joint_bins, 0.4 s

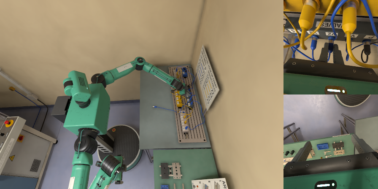R joints 97 91 -61 139 118 -112 54, 298 -387 372, 0 0 -100, 0 100 0, 110. L joints 80 38 -100 69 59 -34 40, 844 290 87, 68 -11 -72, 17 98 2, 13. Torso joints 710. Base. Camera 527 -484 1298, -10 55 -83, 99 0 -12

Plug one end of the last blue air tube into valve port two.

128 128 128 128 128 128 128 255 133 131 130 133 132 122 125 0 128 128 128 128
